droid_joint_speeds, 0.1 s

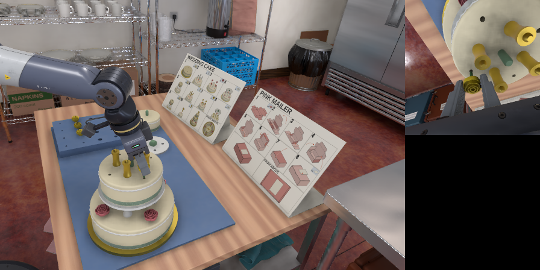R joints 30 38 59 8 69 -28, 594 -258 1025, 26 -2 -96, 7 100 0, 27. Torso joints 450. Base. Camera 410 -829 1502, 44 72 -53, 88 -47 9

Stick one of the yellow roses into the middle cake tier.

[0.00, 0.04, 0.08, 0.01, -0.12, -0.02, 1.00, 0.000, 0.000, 0.000, 0.00]
